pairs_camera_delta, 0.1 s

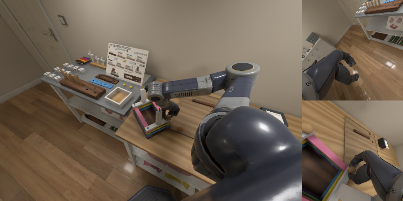R 94 91 648, -5 81 58, 82 -30 49, 20, tips 13 30 124, 23 62 125, 6 67 125, -10 42 57, -22 42 51. L -538 291 274, 0 69 72, 70 52 -49, 32, tips 15 -23 124, 23 -70 125, 7 -70 125, -10 -40 66, -22 -39 59. Base. Head -34 46. Camera 650, 0 -69 -72

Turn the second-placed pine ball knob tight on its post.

R: position x=+1 y=+1 z=-2 rotation rx=+0.0 ry=+4.4 rz=+4.5 grip=-15 thumb thumb_x=+6 thumb_y=+32 thumb_z=-14 index index_x=-2 index_y=-14 index_z=-6 middle middle_x=-1 middle_y=-20 middle_z=-8 ring ring_x=-1 ring_y=+1 ring_z=-1 little little_x=+1 little_y=-1 little_z=+1 | L: position x=+0 y=+0 z=+0 grip=+1 thumb thumb_x=+0 thumb_y=+0 thumb_z=+0 index index_x=+0 index_y=+0 index_z=+0 middle middle_x=+0 middle_y=+0 middle_z=+0 ring ring_x=+0 ring_y=+0 ring_z=+0 little little_x=+1 little_y=+0 little_z=-1 | base forward=+0 left=+0 turn_left=+0.0
